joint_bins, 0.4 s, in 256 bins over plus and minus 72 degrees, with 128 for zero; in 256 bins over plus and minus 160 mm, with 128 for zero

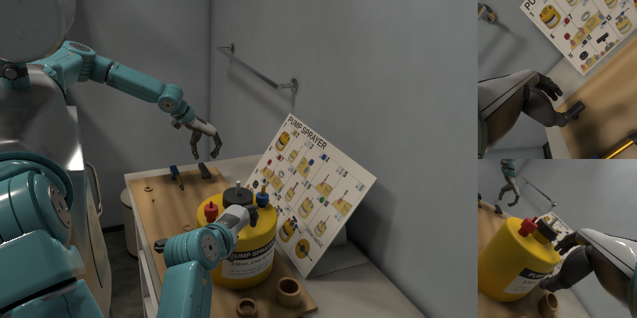R joints 22 43 -45 138 10 -50 35, 414 -66 172, 41 32 -85, 67 52 52, 69, tips 15 5 125, 24 89 126, 6 89 125. L joints 94 77 -111 98 67 -34 31, 503 435 110, 0 -1 -100, -100 6 0, 40, tips 15 -19 124, 24 -74 125, 6 -74 126. Torso joints 327. Base. Camera 143 -644 696, 36 81 -47, 92 -39 5

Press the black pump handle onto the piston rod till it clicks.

128 128 128 128 128 128 128 183 128 128 128 128 128 128 128 128 128 121 124 127 121 122 135 136 105 128 128 128 128 128 128 128 128 128 128 128 128 128
